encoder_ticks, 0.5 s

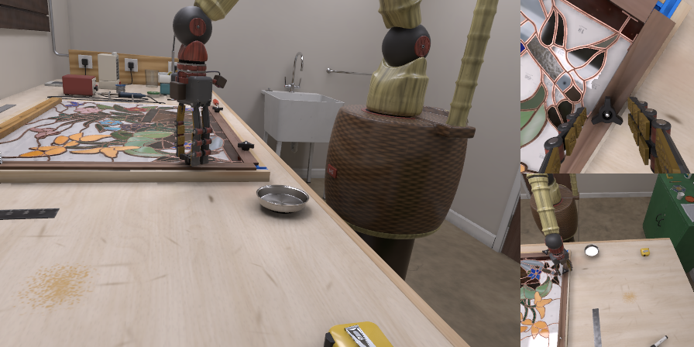R joints -11 27 32 81 0 40 -22, 638 119 964, 0 0 -100, -54 84 0, 63. Torso joints 324. Camera 701 966 1209, -26 -91 -32, -97 24 9
1923,2354,2414,2965,2049,2505,1798,63,324

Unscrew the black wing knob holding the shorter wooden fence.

1925,2354,2414,2965,2050,2506,2529,63,324
